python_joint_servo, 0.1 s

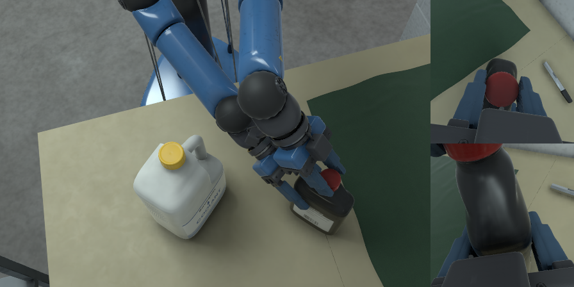R joints -23 43 36 34 -20 -38, 770 128 118, 72 52 -46, 58 -81 0, 59. L joints -16 52 49 -34 -80 59, 789 144 223, 47 45 -76, 69 -72 0, 38. Torso joints 778. Camera 1040 -67 1006, -43 3 -90, 24 97 -8
right.servo_j([-0.406, 0.744, 0.629, 0.593, -0.350, -0.665])
right.gripper.move(0.059)
left.servo_j([-0.276, 0.912, 0.852, -0.601, -1.395, 1.037])
left.gripper.move(0.038)
torso.move(0.778)

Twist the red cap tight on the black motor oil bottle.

right.servo_j([-0.407, 0.746, 0.624, 0.593, -0.345, -0.666])
right.gripper.move(0.049)
left.servo_j([-0.249, 0.820, 1.033, -0.506, -1.360, 0.809])
left.gripper.move(0.029)
